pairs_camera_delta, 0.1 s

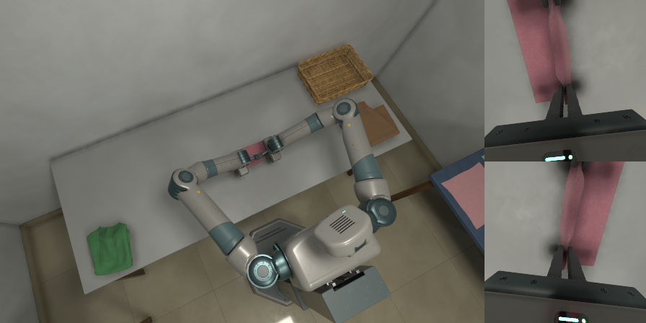R 141 -36 1586, -9 19 98, -42 -90 14, 12. L -27 36 1556, -10 19 98, 41 90 -14, 9. Base. Camera 1519, 3 -33 -94

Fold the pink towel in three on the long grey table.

R: position x=-3 y=-5 z=+2 rotation rx=-7.8 ry=+2.9 rz=-1.2 grip=+11 | L: position x=-2 y=-5 z=+2 rotation rx=-7.7 ry=+3.4 rz=-1.9 grip=+14
